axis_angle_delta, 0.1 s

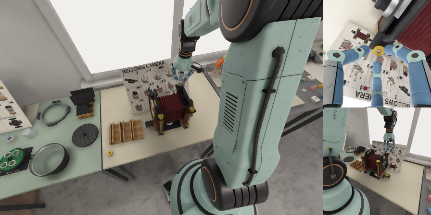R 441 -145 276, 1 0 -100, 16 99 0, 31, tips 0 -24 146, 20 12 147, -20 12 147. Base. Camera 33 177 771, 50 -26 -83, -46 -89 0

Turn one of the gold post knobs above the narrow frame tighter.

position: 0.0 0.2 -0.2; rotation: -0.03 -0.06 1.00 0.2; gripper: 3.2; thumb: 0.0 0.0 0.0; index: 0.0 0.0 0.0; middle: 0.0 0.0 0.0
base: 0.0 0.0 0.0
